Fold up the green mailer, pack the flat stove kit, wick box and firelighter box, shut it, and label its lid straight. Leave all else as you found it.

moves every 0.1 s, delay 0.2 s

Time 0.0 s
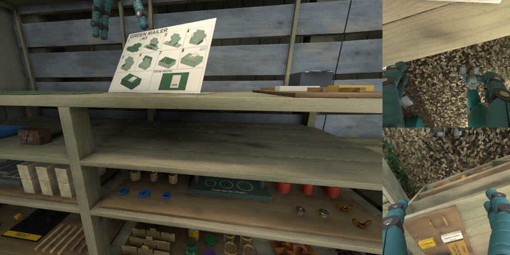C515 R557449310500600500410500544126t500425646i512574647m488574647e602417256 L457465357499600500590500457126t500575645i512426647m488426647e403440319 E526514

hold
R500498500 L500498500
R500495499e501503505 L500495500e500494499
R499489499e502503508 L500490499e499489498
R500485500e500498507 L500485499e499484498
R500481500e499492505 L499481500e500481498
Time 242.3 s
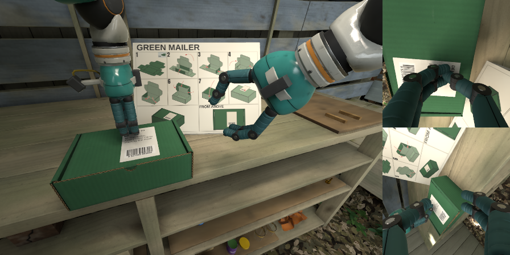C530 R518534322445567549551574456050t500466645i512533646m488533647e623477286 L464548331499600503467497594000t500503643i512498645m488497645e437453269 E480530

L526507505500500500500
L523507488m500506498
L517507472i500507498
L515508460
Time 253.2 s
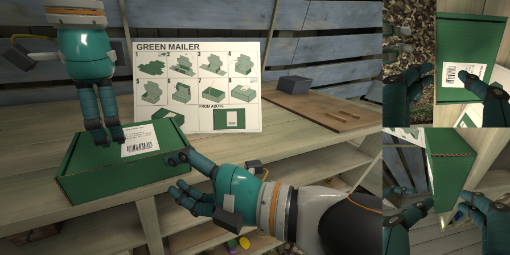C530 R497554301422527556523596486047t500467646i512533647m488530647e616527257 L464534309496600508465491593048t500532646i512466647m488468647e430428259 E480530

R544487510 L455489472e457493468
R543487510m500501500 L455489472e450502464
R539488509 L459490475e456504464
R532491507 L465492478e465506468
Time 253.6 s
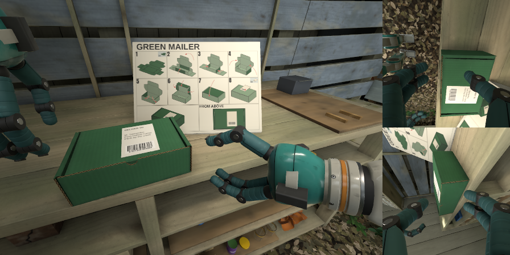C530 R516548305422527556523596485059t500461645i512538646m488537647e631514251 L444529297497600508464492593060t500539645i512462647m488462647e413422246 E480530

R522494505 L477493486500500500500e476506476
R510499502 L490499493e488506490
hold
R500501501
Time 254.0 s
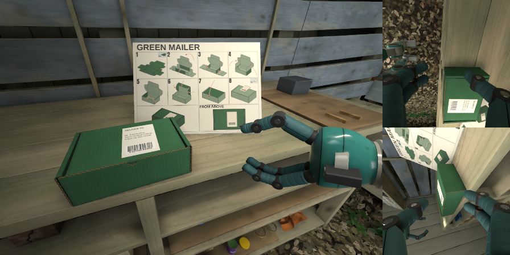C530 R530544308421527556523596485060t500461645i512538646m488538647e639505243 L430525287497600508464492593060t500539645i512462647m488462647e397424232 E480530

hold
L500500500
hold
R499500499
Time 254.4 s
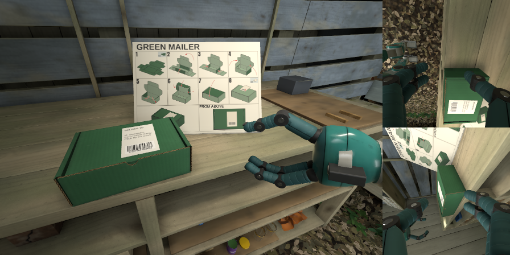C530 R531544308421527556523596486060t500461645i512538646m488538647e639505242 L429525287497600508464492593060t500539645i512462647m488462647e396425231 E480530

hold
hold
hold
hold
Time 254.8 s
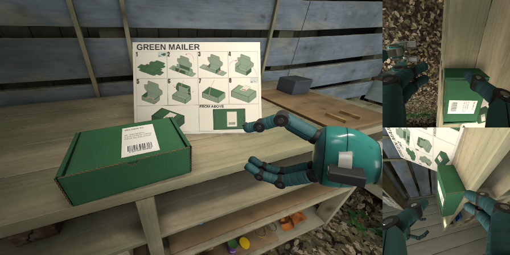C530 R530544308422527556523596486060t500461645i512538646m488538647e639505242 L429525287497600507464492593060t500539645i512462647m488462647e396425231 E480530

hold
hold
hold
hold
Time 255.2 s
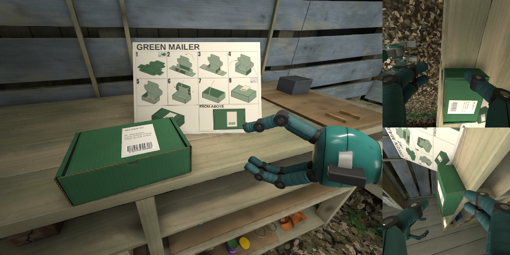C530 R530544308422527556523596486060t500461645i512538646m488538647e639505242 L429525287497600507464492593060t500539645i512462647m488462647e396425231 E480530

hold
hold
hold
hold
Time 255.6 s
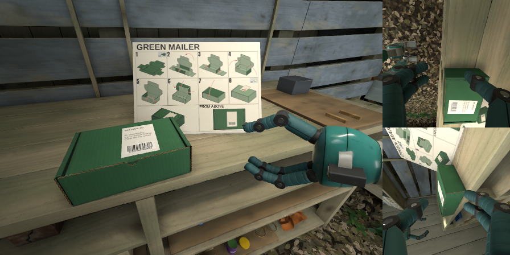C530 R530544308422527556523596486060t500461645i512538646m488538647e639505242 L429525287497600507464492593060t500539645i512462647m488462647e396425231 E480530

done
